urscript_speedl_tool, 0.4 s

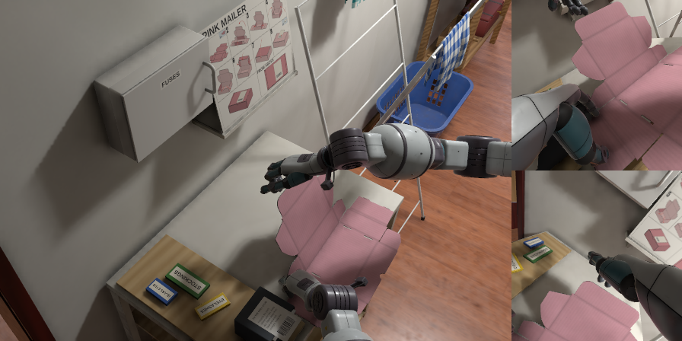R 110 1089 942, -1 100 1, -84 -1 54, 0, tips 84 118 98, 34 100 130, 7 105 137. L 140 1290 738, 8 99 12, 67 3 -75, 67, tips 21 -13 153, 30 -101 155, 6 -101 154. Base. Camera 2094, 0 73 69, 100 0 0

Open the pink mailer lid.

speedl(in_tool([0.009, -0.012, 0.109, 0.05, 0.01, 0.02]), a=5) # right
rq_move(255) # right
set_thumb([0.000, 0.000, 0.000]) # right
set_index([0.000, 0.000, 0.000]) # right
set_middle([0.000, 0.000, 0.000]) # right
speedl(in_tool([0.000, 0.000, 0.000, 0.00, 0.00, 0.00]), a=5) # left
rq_move(103) # left
set_thumb([0.000, 0.000, 0.000]) # left
set_index([0.000, 0.000, 0.000]) # left
set_middle([0.000, -0.002, 0.001]) # left
set_base([0.000, 0.000, 0.000])
